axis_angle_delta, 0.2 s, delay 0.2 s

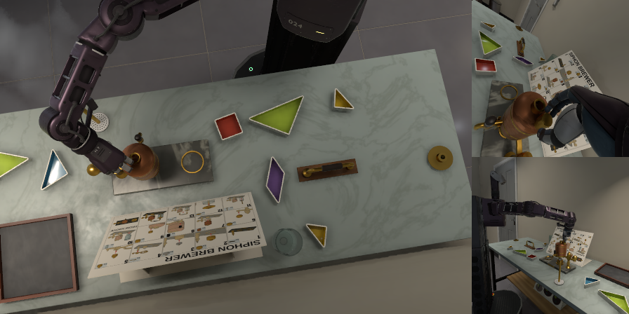R 568 -323 226, 0 0 -100, 25 97 0, 28, tips 13 19 104, 20 59 105, 5 59 105, -8 34 55, -18 32 50. Base. Camera 632 10 1266, -16 -6 -98, -36 93 0

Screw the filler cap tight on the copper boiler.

position: 0.0 0.0 0.0; rotation: -0.74 0.32 -0.59 0.3; gripper: 1.5; thumb: 0.0 0.7 0.1; index: 0.0 -0.7 0.1; middle: 0.0 -0.6 0.0; ring: 0.0 -0.1 -0.1; little: 0.0 0.0 -0.1
base: 0.0 0.0 0.0
